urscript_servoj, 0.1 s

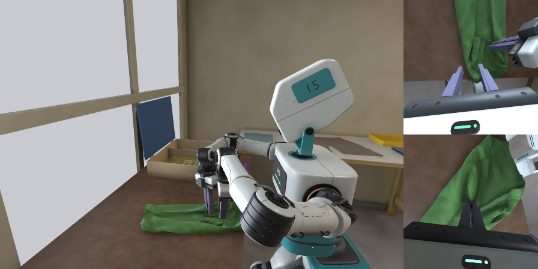R joints 93 30 -87 100 -78 86 -152, 418 -56 27, -11 17 -98, -66 72 20, 4. L joints 117 41 -95 120 -65 75 -95, 361 69 121, 4 -27 -96, 12 -95 28, 44. Torso joints 203. Base. Camera 356 815 631, 11 -96 -27, -99 -12 0
servoj([1.6151, 0.5177, -1.5248, 1.7511, -1.3579, 1.5024, -2.6490]) # right
rq_move(247) # right
servoj([2.0397, 0.7139, -1.6662, 2.0891, -1.1357, 1.3036, -1.6613]) # left
rq_move(166) # left
set_torso([0.203])
set_base([0.000, 0.000, 0.0000])

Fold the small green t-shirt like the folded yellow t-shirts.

servoj([1.6190, 0.5415, -1.5027, 1.7615, -1.3350, 1.5022, -2.6512]) # right
rq_move(255) # right
servoj([2.0402, 0.7129, -1.6660, 2.0894, -1.1358, 1.3035, -1.6600]) # left
